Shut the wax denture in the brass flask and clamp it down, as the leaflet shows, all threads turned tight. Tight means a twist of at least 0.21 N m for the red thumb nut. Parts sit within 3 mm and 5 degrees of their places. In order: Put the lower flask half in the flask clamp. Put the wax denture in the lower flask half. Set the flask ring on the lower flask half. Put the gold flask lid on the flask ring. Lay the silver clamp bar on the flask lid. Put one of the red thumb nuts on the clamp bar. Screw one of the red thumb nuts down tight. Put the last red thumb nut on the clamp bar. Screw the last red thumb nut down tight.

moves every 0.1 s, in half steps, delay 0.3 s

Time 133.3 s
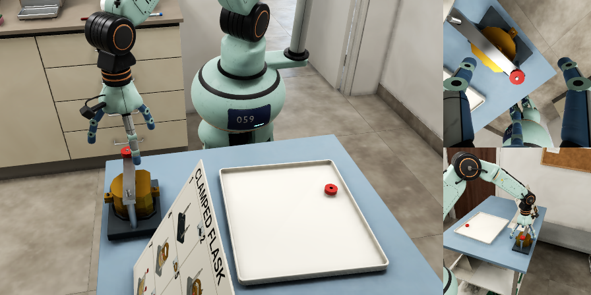C537 R446632437498600496455502589142t500417647i571541646m429541646e491528502

R540494500496496501500t500510500i490495500m510494500
R553500499493490505500t500506500i490494500m510494500
R562506500488480509500t500505500i490494500m510494500
R566510500481472512500t500505500i490494500m510494500
R569512502477466513500t500507500i490494500m510494500
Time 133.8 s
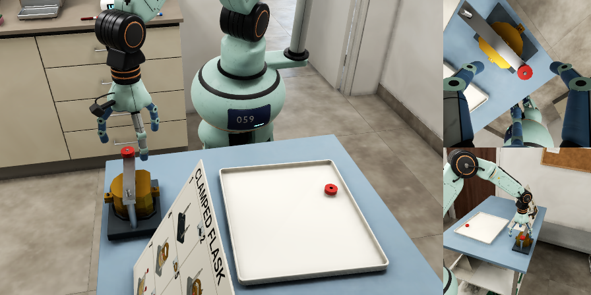C537 R455631437496600492450504587112t500434647i555532647m446531647e495525505

R571514501476462516500t500508500i490494500m510494500
R571514501479460517500t500508500i490494500m510494500
R573516500484456515500t500509500i490494500m510494500
R570516499492454512500t500509500i489494500m510494500
R570516499500452511500t500509500i489494500m511494500
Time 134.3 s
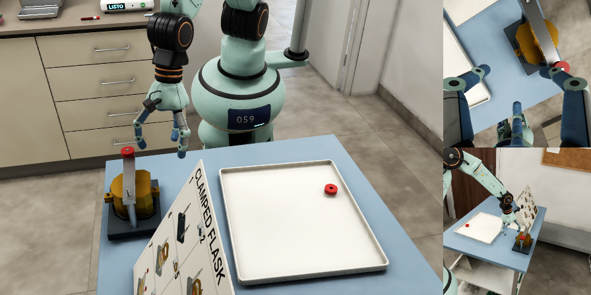C537 R474635437488595470423510563081t500445647i540523647m461523647e507518514

R570516497504452509500t500511500i494497500m506497500
R570516497505452509500t500512500i495497500m505497500
R567516496506452511500t500513500i497498500m503498500
R566516499504452511500t500503499i496498499m504498499
R566516499504452509500t500508497i488493496m512493496
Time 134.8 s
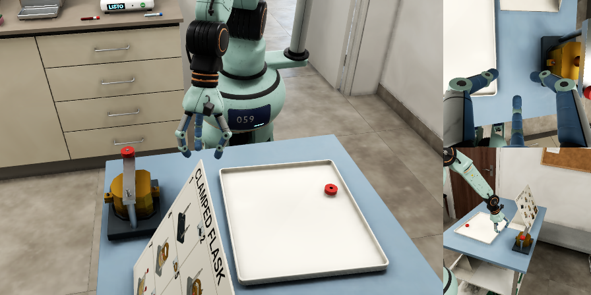C537 R493639436493594466402501522052t500462647i528516647m472516647e512517515

R563516497504452509500t500503499i498499499m502499499
R563516497502452510500t500509498i493496497m507496497
R565516497502452510500t500501501i506503502m494503502
R566516499502450510500i505503502m495503502
R566516499499452509500
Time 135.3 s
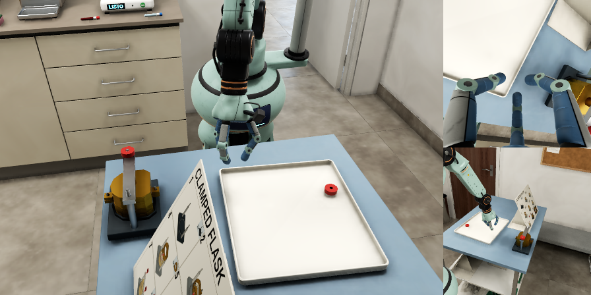C537 R511644436498594467403489476033t500472645i520512644m480511644e517518512

R568518498499452509500
R570520499500452511500
R571518496504452509500
R571518496510454509500
R571518496516456509500
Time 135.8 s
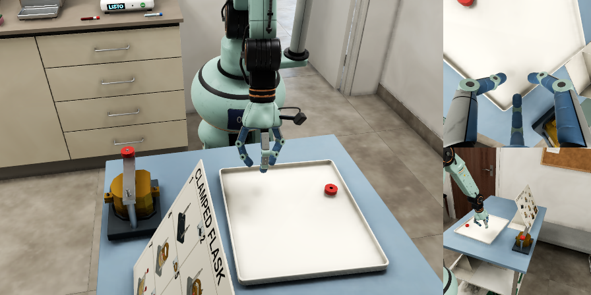C537 R530649436503594467426480436043t500470646i525515647m475515646e522520508

R571518495521456509500
R573520494525458510500
R573520494527462509500
R569520495524470508500
R564520495519478506500
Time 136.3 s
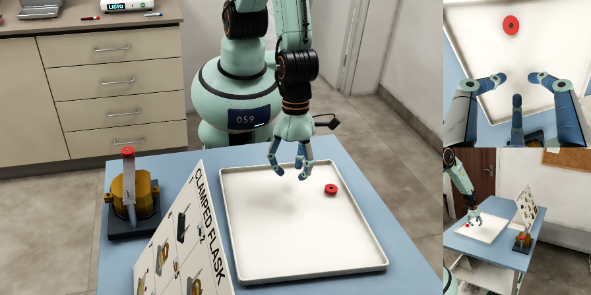C537 R550654435503599487461489409043t500470646i526515647m475515646e531526500

R559520497512486504500
R551518498507494502500
R538516498
R525516499
R515512499
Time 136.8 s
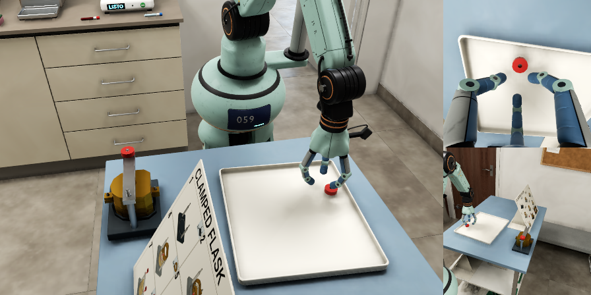C537 R565659435499600500475500403043t500470646i526515647m475515646e540536492

hold
hold
hold
R499508503
R499516503497500499500
R501520502
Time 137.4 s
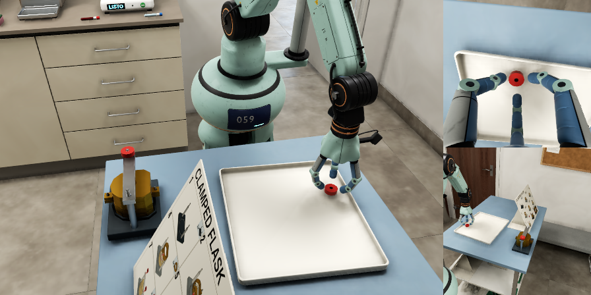C537 R569661435500600500475500403043t500470646i526515647m475515646e543538491

R501520502
R500516500
R500512500
R500506500
hold
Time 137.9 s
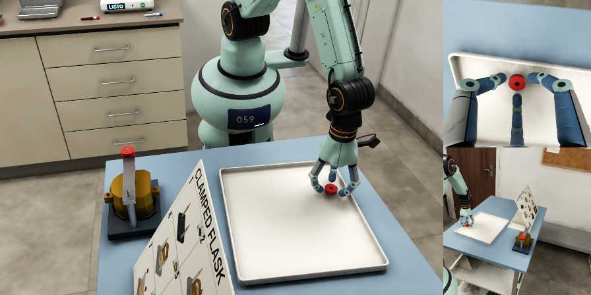C537 R569666435500600499475499403043t500470646i526515647m475515646e543540489

hold
Rt500504500i496498500m504498500
hold
Rt500504500i496497500m504498500
Rt500504500i496497500m504497500
Rt500504500i496497500m504497500
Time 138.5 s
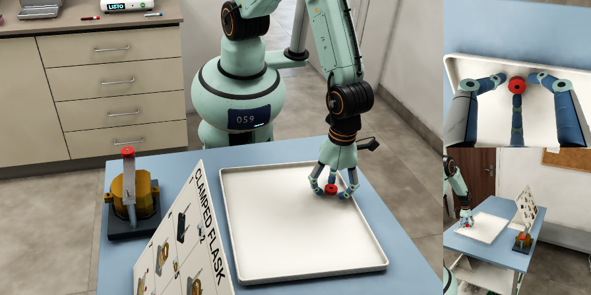C537 R569667435500600499475499403037t500473646i523514647m477513647e543540489

Rt500504500i496498500m504497500
Rt500504500i495498500m504498500
Rt500502499i496498498m504498498
Rt500507497i490494495m510495495
Rt500511494i485491491m515491491
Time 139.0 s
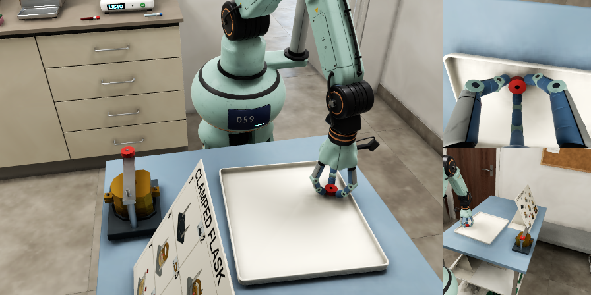C537 R569667435500600499475499403028t500478647i519511647m481511647e543540489

R497494499t500512494i484491491m516491491
R493478498
R476468494500496500500
R455466487502488499500m515491492
R433468481502474499500
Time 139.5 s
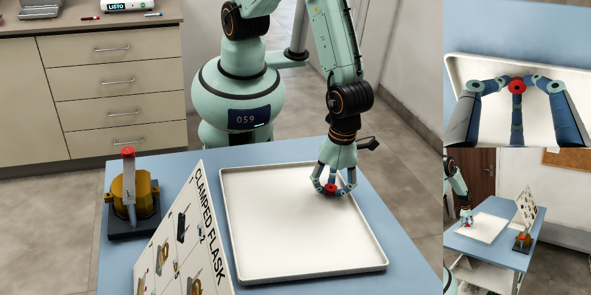C537 R568663435500600499475499403025t500479645i518509646m482510646e543539490

R418468476500456500500
R412468476501444502500
R412470476501438502500
R418474476500436500500
R422476476500434500500
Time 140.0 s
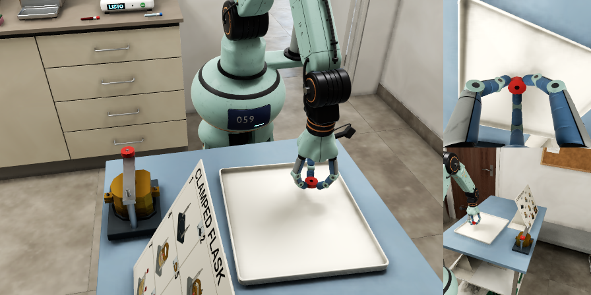C537 R547655429500600500512500401025t500479645i518509646m482510646e533534491

R426478479501434502500
R428480480501434502500
R430480479501436502500
R432480479500436500500
R433482481500436500500i484493492
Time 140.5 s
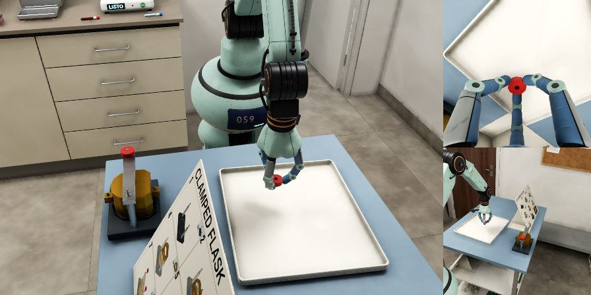C537 R526648423500600500567500426025t500479645i518509646m482510646e523533491

R431482481500436500500
R431480481501436502500
R433480481501436502500
R430482479500434500500
R428482480500434500500
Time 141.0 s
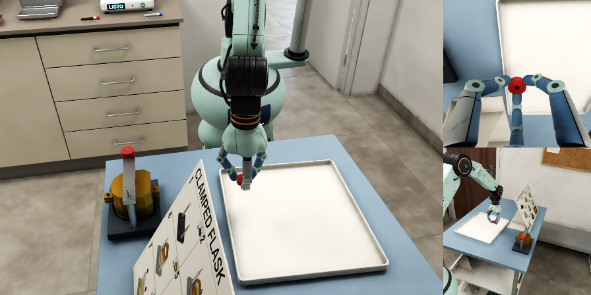C537 R509644418500600500596500471025t500479645i518510646m482510646e515534490

R426480479500436500500
R423480478500436500500
R421480477500434500500
R416480476498436501500
R411478474498438501500
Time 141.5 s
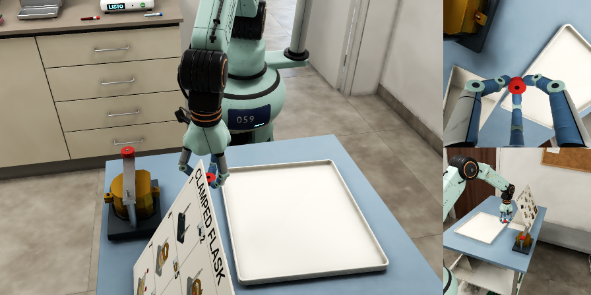C537 R489638412500600500595500532025t500479645i518510646m482510646e506537487

R406478473500442500500
R412482476500456500500
R423486478500476500500
R440494482
R457504488499498503500
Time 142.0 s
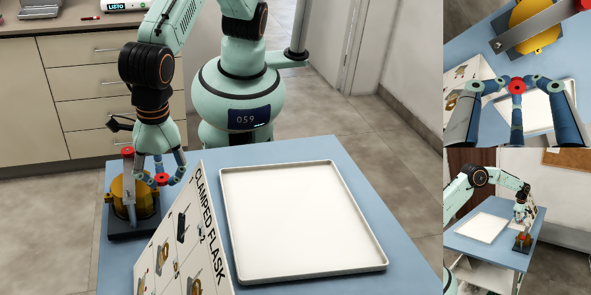C537 R463632404500600500563500577025t500479645i518510646m482510646e494546483

R476508492
hold
hold
hold
hold
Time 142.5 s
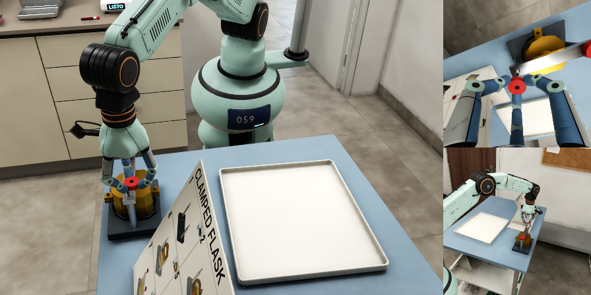C537 R455632402499600500562501579025t500479645i518510646m482510646e489552480

R498500501
R494498502
R492498501
R490498502501500502500
R490500502
R490500502503500501500
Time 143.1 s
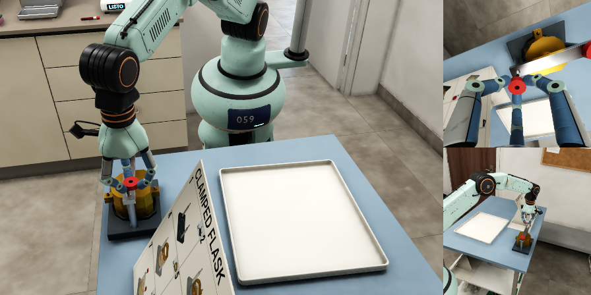C537 R455632402499600500562501579025t500479645i518510646m482510646e489552480

R491502504503500501500
R494506502501500502500
R498508501
R500510500
R500512500
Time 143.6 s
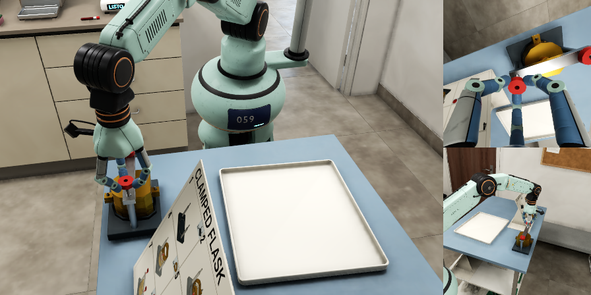C537 R452632403498600501562501579025t500479645i518510646m482510646e488553480

R500512500
R500512500
R500516500
R500500500
hold
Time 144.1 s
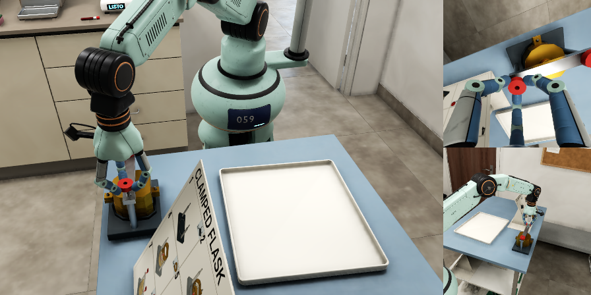C537 R452634402497600501562501579024t500479645i518510646m482510646e488554479

hold
hold
hold
hold
R502500499
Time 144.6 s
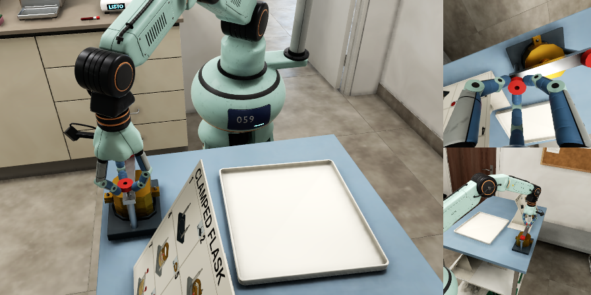C537 R452634402497600501562501579025t500479645i517510646m482510646e488553479

R504496499
R502498499
R500504500
R500510500
R500510500
R500510500
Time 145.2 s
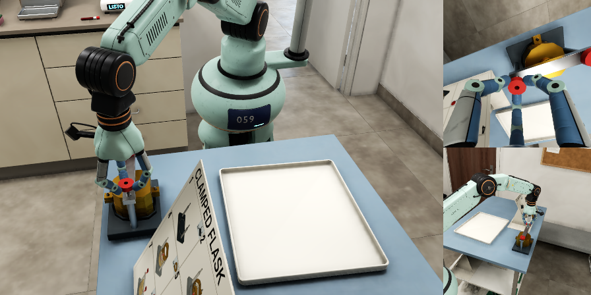C537 R452635402497600501562501579025t500479645i517510646m482510646e488553479

R500512500
R500512500
R500510500
R500508500
R500510500
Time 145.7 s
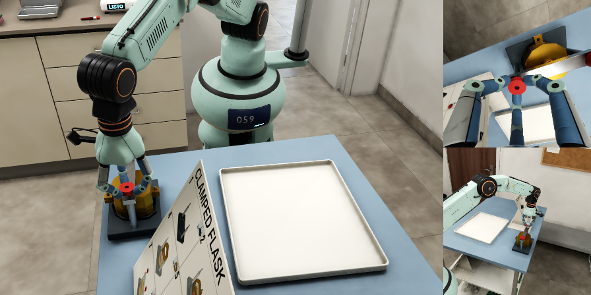C537 R452637402498600501562501579025t500479645i517510646m482510646e488554479

R499512498
R499500498
hold
hold
hold
hold
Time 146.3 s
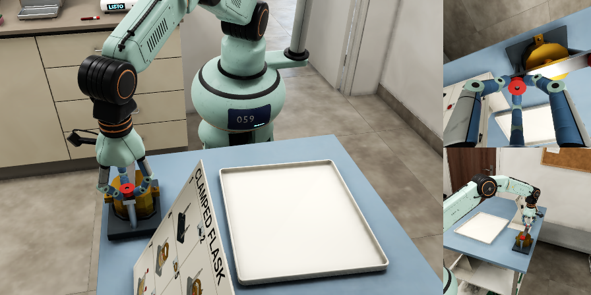C537 R452638402498600501562501579025t500479645i518510646m482510646e488555479

hold
R500502500500550500500t500510497i485492493
R500502500501600502500
R500502500501618502500
R500502500501620502500
R501502502500620500500
R503502501500620500500i485494493m514491493
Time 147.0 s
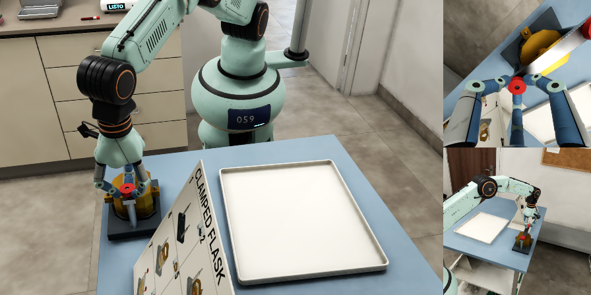C537 R452637402498600502595501531025t500479646i518509646m483510645e487555478

R503502501500618500500
R502502499500620500500
R502502499500620500500
R502502499501620502500
R502502499500620500500
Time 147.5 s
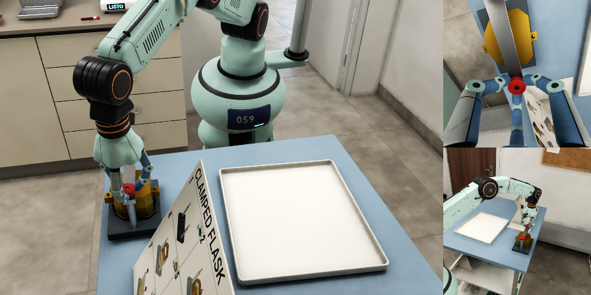C537 R453637402501600502561501421025t500479646i518509646m482510646e487556478

R502502499500620500500
R502502499500620500500
R504502499500618500500
R504502499500620500500
R501502497498622501500
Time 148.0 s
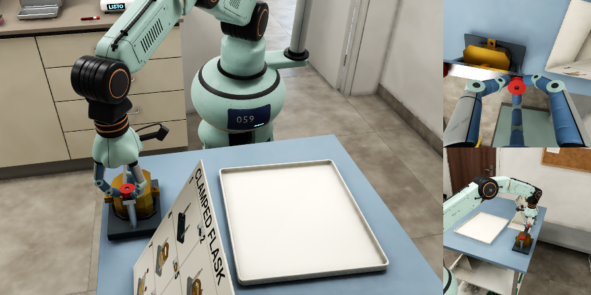C537 R453638402502600500465501406025t500479646i517509646m482510646e486556479

R501502497498620501500
R501502497500620500500
R501502497500618500500
R501502497501620502500
R501502497499618503500
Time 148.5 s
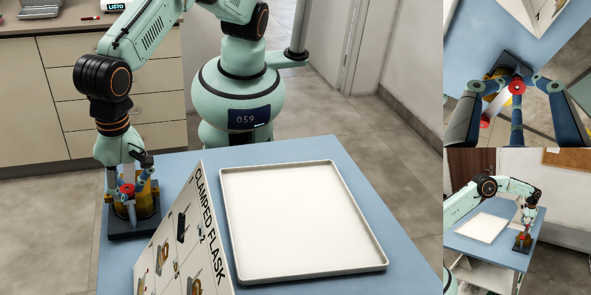C537 R452638402501600498400501502025t500479646i517510646m482510646e487554480

R501502497499618503500
R499502498500618500500
R499502498500618500500
R500502500499620503500
R500502500501612502500
